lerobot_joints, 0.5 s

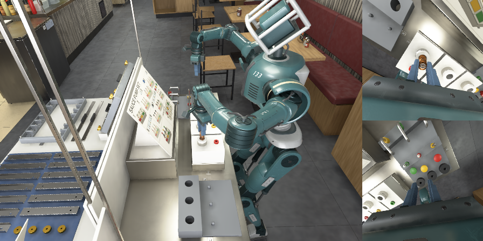R joints 117 74 -102 120 104 -98 67, 363 -319 262, 0 0 -100, -34 -94 0, 27. L joints 105 47 -100 123 -80 86 -83, 368 161 205, -1 0 -100, 39 -92 0, 19. Torso joints 424. Base. Camera 418 992 913, 4 -79 -61, -100 0 -6
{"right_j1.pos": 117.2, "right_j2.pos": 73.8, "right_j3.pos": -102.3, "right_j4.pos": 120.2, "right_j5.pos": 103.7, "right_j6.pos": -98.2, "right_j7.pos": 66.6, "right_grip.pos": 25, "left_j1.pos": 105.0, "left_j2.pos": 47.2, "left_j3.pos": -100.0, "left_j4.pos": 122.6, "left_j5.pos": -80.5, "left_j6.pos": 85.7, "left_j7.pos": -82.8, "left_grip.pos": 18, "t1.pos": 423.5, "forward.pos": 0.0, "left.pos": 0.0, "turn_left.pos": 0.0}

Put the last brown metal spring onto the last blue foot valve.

{"right_j1.pos": 117.2, "right_j2.pos": 73.8, "right_j3.pos": -102.3, "right_j4.pos": 120.2, "right_j5.pos": 103.6, "right_j6.pos": -98.2, "right_j7.pos": 66.6, "right_grip.pos": 25, "left_j1.pos": 101.2, "left_j2.pos": 47.0, "left_j3.pos": -102.2, "left_j4.pos": 123.1, "left_j5.pos": -85.4, "left_j6.pos": 82.7, "left_j7.pos": -82.0, "left_grip.pos": 0, "t1.pos": 423.6, "forward.pos": 0.0, "left.pos": 0.0, "turn_left.pos": 0.0}
